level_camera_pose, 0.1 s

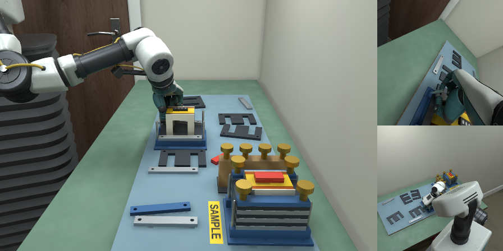R -68 347 794, 9 99 -8, 8 7 99, 6, tips 17 31 107, 19 60 108, 6 45 62, -10 43 56, -22 42 51. Base. Camera 398, -1 41 91, 100 1 0
R483587448509599492508507599006t500500500i500500500m500500500r500500500l500500500 B500500500

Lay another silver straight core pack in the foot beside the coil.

R483588448509599493510506599000t504520488i504481487m500499501r500499501l501500500
